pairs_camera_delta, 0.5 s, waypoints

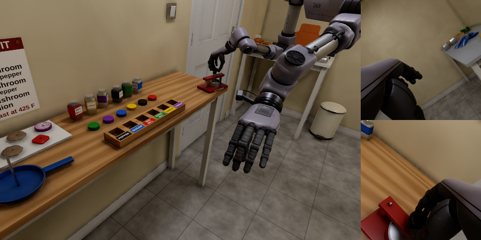R 201 -293 1308, -8 86 50, -82 -35 46, 30, tips 14 24 124, 23 70 126, 5 70 125, -12 64 122, -32 65 110. L 128 87 503, -29 95 7, 44 7 90, 96, tips 15 12 123, 26 -105 124, 5 -106 125, -16 -106 122, -40 -102 103. Base. Camera 1383, 8 -86 -51

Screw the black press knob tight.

R: position x=-1 y=-1 z=+0 rotation rx=-2.7 ry=+39.2 rz=+23.1 grip=-15 thumb thumb_x=+2 thumb_y=+16 thumb_z=-4 index index_x=-1 index_y=-10 index_z=-2 middle middle_x=+0 middle_y=-5 middle_z=-1 ring ring_x=+0 ring_y=+0 ring_z=+0 little little_x=+0 little_y=+0 little_z=+0 | L: position x=+0 y=+0 z=+1 rotation rx=+0.1 ry=+0.0 rz=+0.0 | base forward=+0 left=+0 turn_left=+0.0
